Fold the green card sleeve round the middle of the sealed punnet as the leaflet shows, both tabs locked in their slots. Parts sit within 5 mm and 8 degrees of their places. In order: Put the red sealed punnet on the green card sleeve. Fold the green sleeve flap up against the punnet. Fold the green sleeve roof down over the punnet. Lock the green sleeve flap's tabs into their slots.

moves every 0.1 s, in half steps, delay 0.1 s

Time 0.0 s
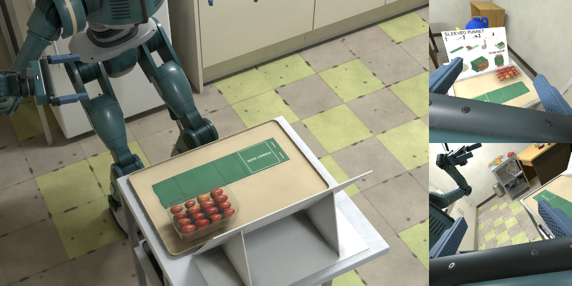C546 R405803606595511531526532409110e334851638 L505776646496524403401511507110e546816736

hold
B505500496
B517499484
B532498470
B545497458
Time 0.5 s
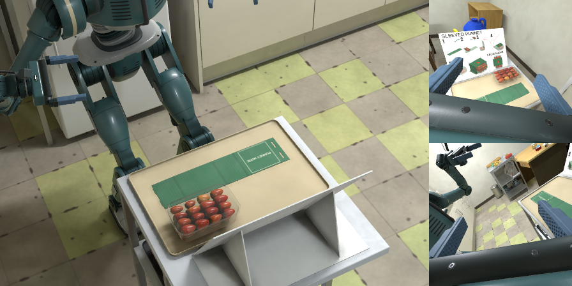C546 R404802603595511528523531408110e334851637 L505775640493523403401512510110e547816731

B553497451
B554497450
B549497454
B540497462
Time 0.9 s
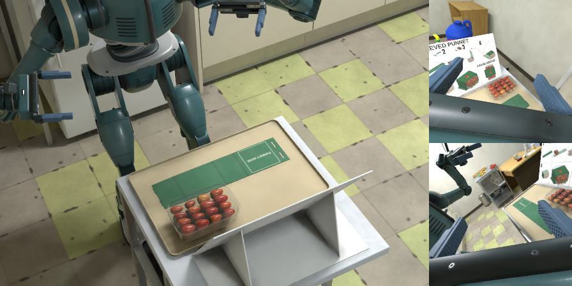C546 R399803586598511514509532406110e335851631 L504776607479524405404511524110e559816694

B526498475
B511499489
hold
hold
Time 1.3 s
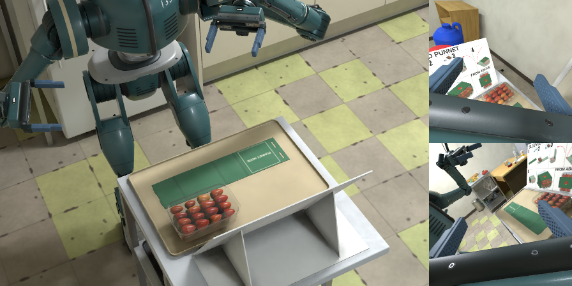C546 R396803579599511507504532405110e335851627 L502776593473524407405511531110e563816671

hold
hold
hold
hold
R514514474500498498460 L508514478506502496460
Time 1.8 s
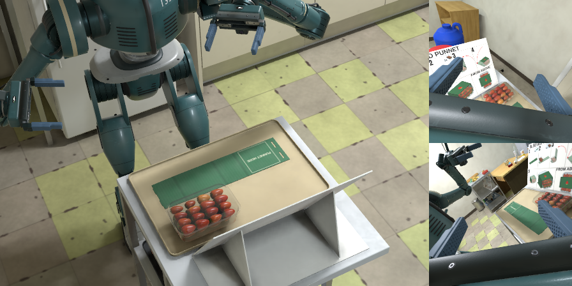C546 R396803579599511507504532405110e334851627 L502776594473524407405511530110e563816672

R530528446500498496460 L518528456514504492460
R550538426500496498460 L524540438522506490460
R566540422500494500464 L524546432524506488466
R582542426498492506500 L522552430526508486500
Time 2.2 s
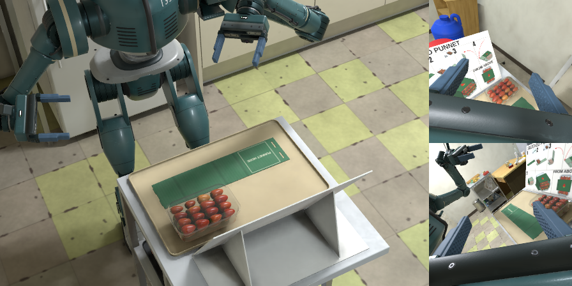C546 R402807569599509510507532405091e337850622 L505781586472534410407513534089e562816668

R592542432496490510500e552488426 L520554434526512484500
R600542444494486512500e564488426 L516558440526514484500
R606542454492484516500e568482428 L510562446526514484500
R608544462490484522500e572476430 L506566452526516484500
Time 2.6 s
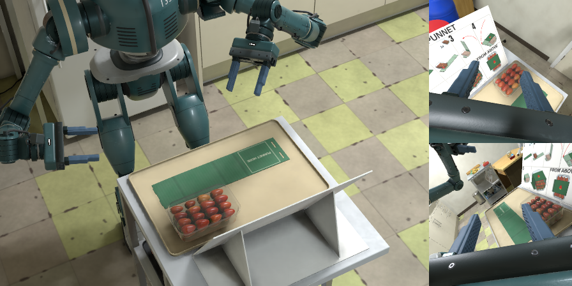C546 R422816555597515519514530406064e348848606 L509793571470554422412516545064e558814659

R610548470486482526500e578472434 L506572456526520484500
R608556478480478532500e582464438 L504582462526522484500
R602562480476476538500e584458444 L502594466528524484500
R588570482472476542500 L500604474528526484500
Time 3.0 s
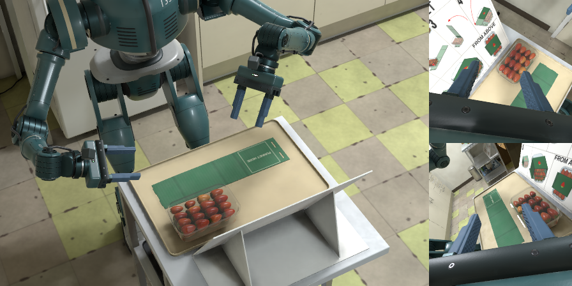C546 R445827548588536530523523406064e365841591 L511809561467572439422515560064e553814650

R572578480468476546500 L500612480526526484500
R550582474464476546500 L500616490526526486500
R530582468464478546500 L500618496524526486500
R508576462466480544500 L502614502520524488500
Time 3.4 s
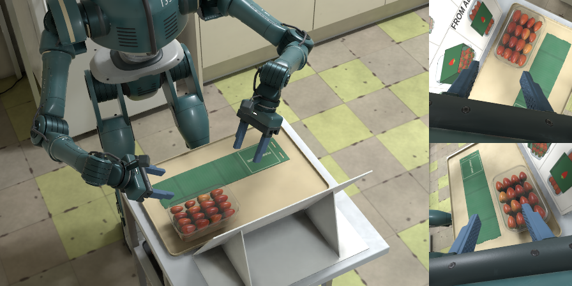C546 R462843543565569533535511407064e382831582 L510833556466586463437509578064e547816643

R494566458468484540500 L502606504518520492500
R488552462474488532500 L502588506514516494500
R486538468480492524500 L502566504510512494500
R490520482488496514500 L502536504504506496500
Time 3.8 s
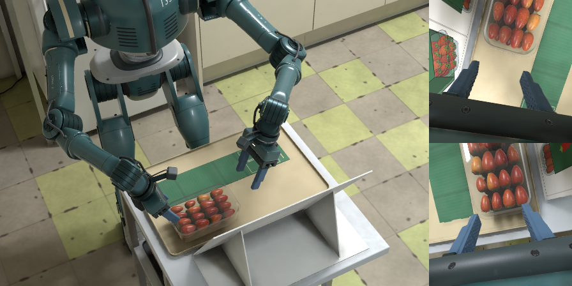C546 R462858535538590521545502411064e392823579 L511856557467593481451501587064e542821640

hold
L502500500500500500500
hold
hold
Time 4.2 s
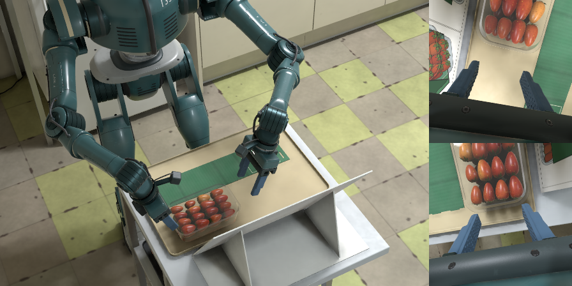C546 R460860532532593517546500411064e393822579 L511861557468593483454500589064e541822640

R486512498 L486510498
R474526496 L474524496500502500500
R480540498500502500500 L474536496
R496546502 L482542496500502500500
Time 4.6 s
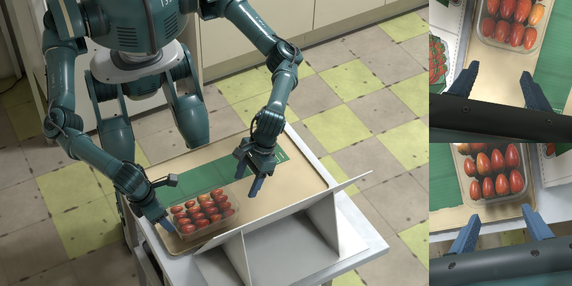C546 R458863532532593516546500411064e391823579 L508863557468593484454500589064e540823639

R510544506500502500500 L484542494
R518538510 L482534490
R520522512 L480520490
R520506510 L480506490
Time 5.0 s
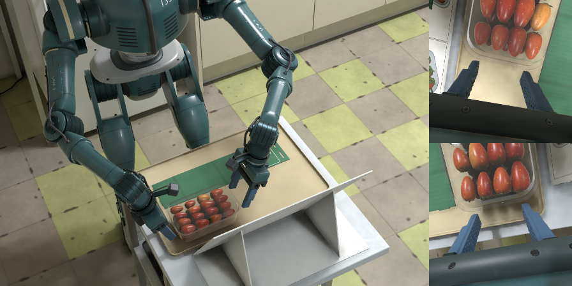C546 R459873533532593516545500411064e391827580 L504872555468593484455500589064e536826638

R512500506
L490498496498502502500
hold
L490498496
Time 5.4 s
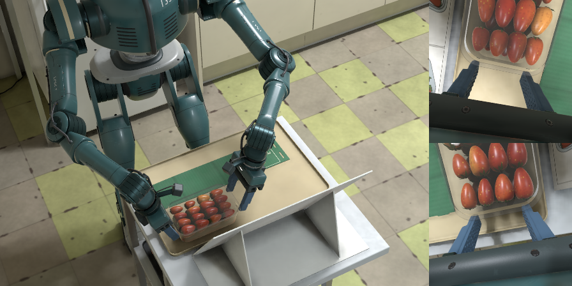C546 R461873534532594516545500411064e392828581 L503873554468594484455500589064e535826637

R508496504 L490496496
R508484504 L492484496
R510472508500502498500 L494470498498504500500
R514470528500516498500e482516506 L506468500498516502500
R518476552500530498500 L518476502500530502500
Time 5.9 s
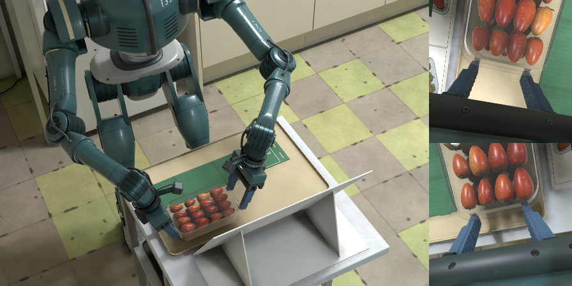C546 R461871534532594515544500410064e391827580 L503870554469594485456500590064e535825636

R524486566500536498500 L524486506500536502500
R528492572502536498500 L524492510498538502500
R534494576502536498500 L526496512498538502500
R538494578500536498500 L526496516500538502500
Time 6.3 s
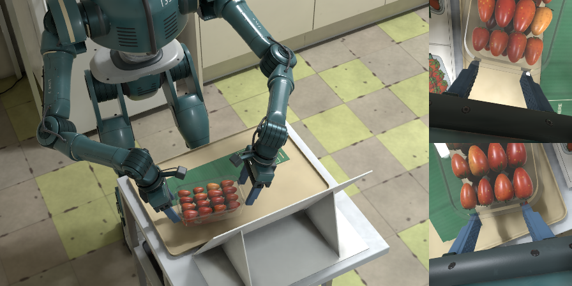C546 R464868547534594507521500402065e384835584 L510868556466594493479500598064e535821635

R542496580500534498500 L524496520500538502500
R544496582502534498500e520534522 L524496522500536502500
R548494582502534498500 L522498524500536502500
R550494580500532498500 L520496524500536502500
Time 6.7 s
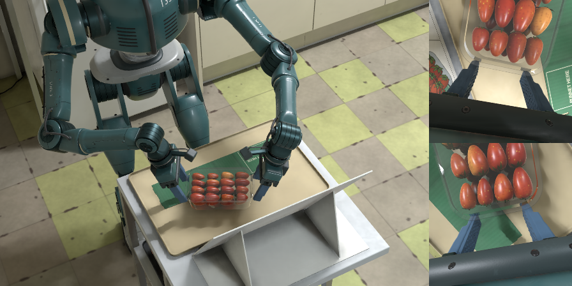C546 R470868564534594497494499400065e384842588 L518867560465594502505500600064e536818634

R550494578500532496500 L518496524500534504500
R552494578500532496500 L516498526500534504500
R554494576500530498500e552502510 L516498526500534502500
R556494574500530498500e550478492 L514498526500534502500
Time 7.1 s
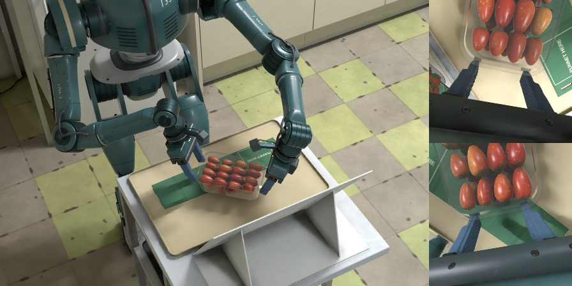C546 R479868581533594489469499405065e392847593 L525867565467594511530500595064e537817634

R556494572500532496500e554464484 L512498528500534504500
R558494570500532496500e564460486 L508498528502534504500
R558492568500532496500e574456492 L506498528502536502500
R558492566498532498500e580452500 L504498528502536502500
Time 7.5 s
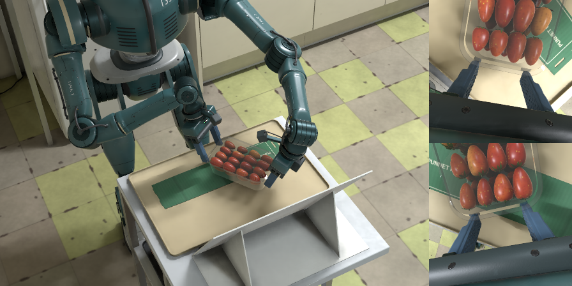C546 R490868597529594481446500416065e404841591 L530867571470594518553500585064e539816635

R560494562498532498500e584452510 L502500528502536504500
R560496560500534496500e584454520 L500500526502536504500
R558498554500534496500e580456526 L494502524502536502500
R554500546498532498500e576456532 L492504522502536502500
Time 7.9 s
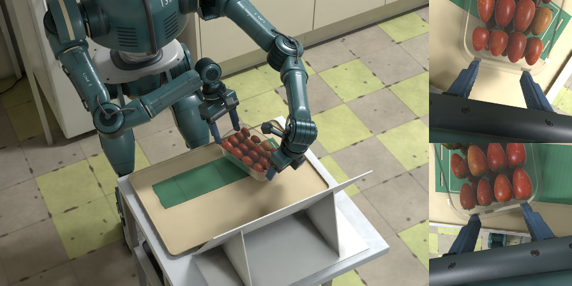C546 R501868612523594474426500433065e422832593 L533867576476594526574500567064e540815636

R548506536498530498500e566462534 L488512516502534502500
R540512524498528498500e550472532 L484518510502530502500
R526518508498516498500e528488520 L486522508502518502500
R512520498498504498500 L490520506e498504498
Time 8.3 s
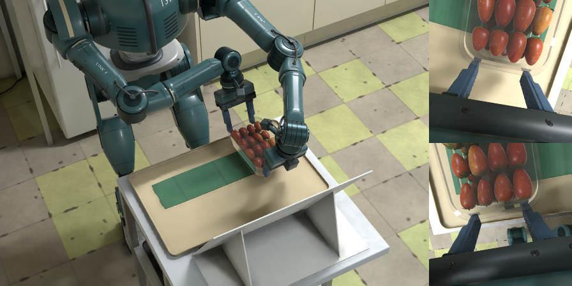C546 R510870622516594469411499454065e436825601 L532869578484594531589500546064e540816636

R504512492 L492514506
R504502490
hold
hold
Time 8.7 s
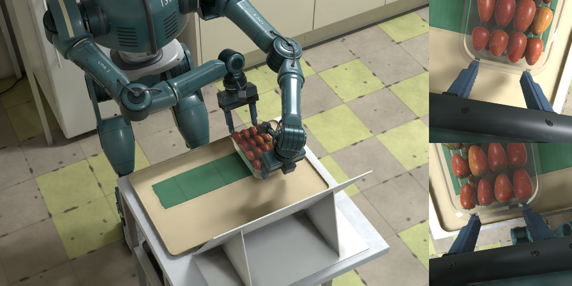C546 R511873623515594468410500457065e437825602 L531872578485594531590500544064e539816636

R500498500 L498500496
R494498506498498498485 L502498488502500502540
R472496506500498500500 L508482482502498500540
R452494496500496500500 L510464482500496500540
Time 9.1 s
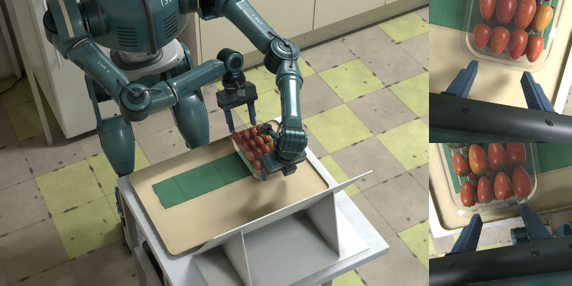C546 R510873624516593468410500456055e437825602 L532872576484593532590500544071e538816634

R434492480498488498500 L506446486498490496534
R424490468498478496500 L496436494498480492500
R422490462498472494500 L478442502496470488500e530476516
R422490458498468494500 L458458508496466488500e534474522
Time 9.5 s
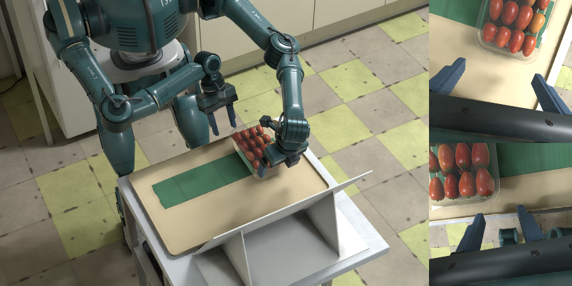C546 R495871619522592469416502446050e425826592 L531860574485594529584497554107e537810633

R424490456498464492500 L442476512496466488500e528480520
R426490452498464492500 L434490514496466488500e520492518
R430490448498466494500 L432498514496464488500e512504514
R432490444498466494500 L434500516496464488500
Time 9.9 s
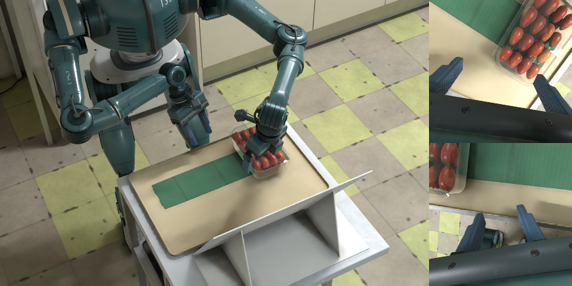C546 R478869609535590475433505426050e401823580 L519855577488597522567492574110e544806637

R436492440498464492500 L434500514496466488500
R438490438498464492500 L432498514496466488500
R438490438496466492500 L432500514496464488500
R438490438496466492500 L432502512496464488500
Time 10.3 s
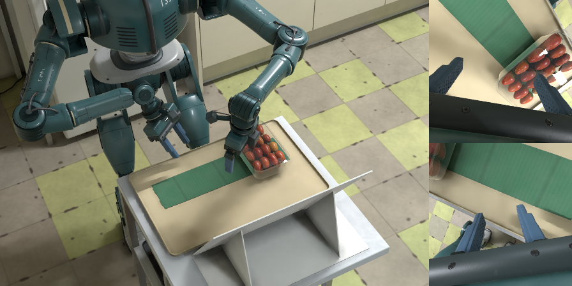C546 R464867596546588484456507410050e372816577 L504855580492598516544489589110e544808638

R438490438498464492500 L432506508496464488500
R438492436498464492500 L432510500494466488500
R438492436496464492500 L436516492494466488500
R438490438496464492500 L438522486496464488500
